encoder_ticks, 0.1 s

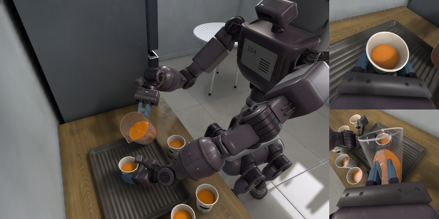R joints 50 11 -14 88 -139 69 -14, 728 5 196, 55 64 -54, 76 -65 1, 17. L joints 85 34 -122 49 -109 -29 42, 839 148 50, 66 -67 -35, -71 -70 0, 62. Torso joints 256. Camera 916 635 777, -32 -69 -65, -91 41 0
2616,2173,1883,3051,465,2829,1885,17,3017,2440,659,2611,806,1718,2524,62,256

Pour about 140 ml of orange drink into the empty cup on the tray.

2541,2156,1891,3123,421,2742,1902,0,3016,2441,660,2613,807,1719,2521,94,257
